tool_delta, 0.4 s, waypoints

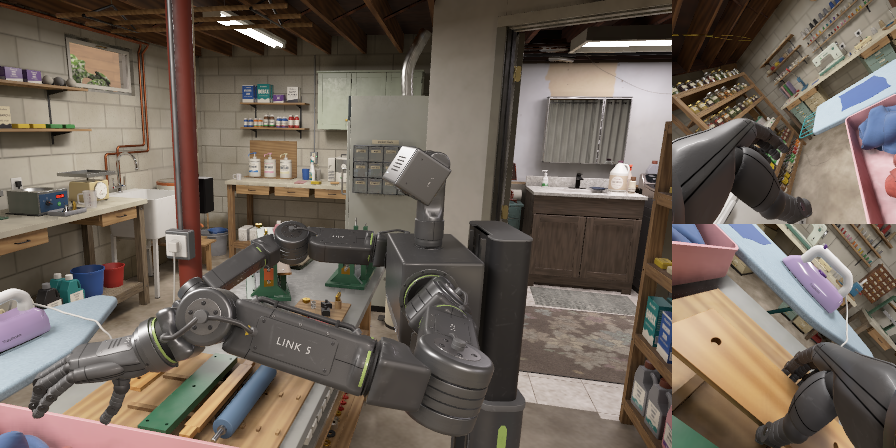R -421 575 1070, 0 100 0, -97 0 25, 55, tips 13 3 105, 18 71 105, 3 71 105, -11 71 102, -23 68 92. L -308 340 512, -43 90 -4, 88 43 20, 56, tips 13 -5 104, 18 -74 105, 3 -74 105, -10 -75 102, -23 -74 92. Base. Camera 667, 0 20 98, 100 -2 0

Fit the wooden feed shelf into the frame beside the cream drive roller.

R498500331501500499485t500519499i500490499m500494499r500498500l500501500 L500500500500500500499t500500500i500500500m500500500r500500500l500500500 B500500500
